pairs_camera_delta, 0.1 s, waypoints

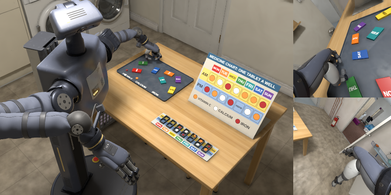R -88 232 1007, 0 74 67, 95 22 -24, 96, tips 15 -12 123, 21 106 124, 4 106 125, -13 107 122, -28 104 102. L 43 -243 2065, 1 74 67, -100 -3 4, 11, tips 18 -28 106, 18 -65 108, 7 -44 74, -10 -40 66, -21 -39 59. Base. Camera 1236, 0 -74 -67

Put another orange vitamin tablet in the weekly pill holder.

R: position x=+0 y=+0 z=+0 | L: position x=-26 y=-32 z=+41 rotation rx=-0.1 ry=-1.1 rz=-0.7 grip=-1 thumb thumb_x=+0 thumb_y=+0 thumb_z=+0 index index_x=+0 index_y=+0 index_z=+0 middle middle_x=+0 middle_y=+1 middle_z=+0 ring ring_x=+0 ring_y=+0 ring_z=+0 little little_x=+0 little_y=+0 little_z=+0 | base forward=+0 left=+0 turn_left=+0.0
